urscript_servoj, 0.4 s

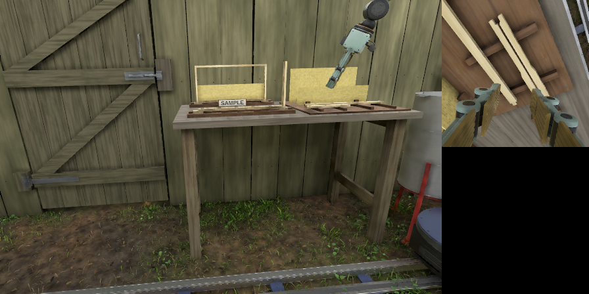R joints 47 23 130 -12 2 15, 496 -510 943, 28 -32 -91, 77 64 1, 50. Torso joints 40. Base. Camera 1434 490 1007, -31 -90 -30, -94 33 -3
servoj([0.8265, 0.4005, 2.2695, -0.2171, 0.0374, 0.2634])
rq_move(182)
set_torso([0.040])
set_base([0.000, 0.000, 0.0000])

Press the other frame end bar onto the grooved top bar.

servoj([0.9186, 0.3895, 2.3849, -0.7322, -0.2139, 0.3795])
